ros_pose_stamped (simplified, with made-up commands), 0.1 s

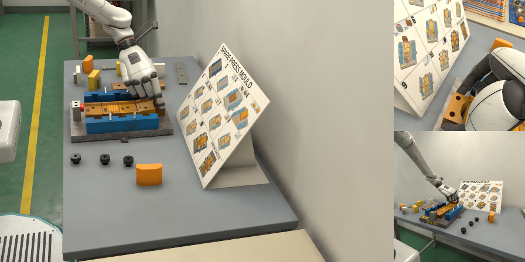R 646 5 74, 37 -2 -93, 2 -100 3, 36, tips 21 28 177, 21 106 178, 9 64 89, -14 61 80, -31 59 72. Base. Camera 409 -1281 750, 24 82 -52, 97 -25 6
pose: {position: {x: 0.6462, y: 0.0048, z: 0.0744}, orientation: {x: 0.982, y: 0.013, z: 0.189, w: 0.013}}
gripper: {position: 0.0358}
thumb: {thumb_x: 0.0213, thumb_y: 0.0277, thumb_z: 0.1767}
index: {index_x: 0.0212, index_y: 0.1056, index_z: 0.1781}
middle: {middle_x: 0.0091, middle_y: 0.0640, middle_z: 0.0888}
ring: {ring_x: -0.0144, ring_y: 0.0606, ring_z: 0.0795}
little: {little_x: -0.0312, little_y: 0.0593, little_z: 0.0722}
base: {forward: 0.0000, left: 0.0000, turn_left: 0.000}

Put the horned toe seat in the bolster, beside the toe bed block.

pose: {position: {x: 0.6462, y: 0.0048, z: 0.0743}, orientation: {x: 0.982, y: 0.013, z: 0.189, w: 0.014}}
gripper: {position: 0.0437}
thumb: {thumb_x: 0.0213, thumb_y: 0.0220, thumb_z: 0.1767}
index: {index_x: 0.0212, index_y: 0.1102, index_z: 0.1781}
middle: {middle_x: 0.0091, middle_y: 0.0628, middle_z: 0.0971}
ring: {ring_x: -0.0139, ring_y: 0.0574, ring_z: 0.0858}
little: {little_x: -0.0308, little_y: 0.0572, little_z: 0.0768}
base: {forward: 0.0001, left: 0.0001, turn_left: 0.000}
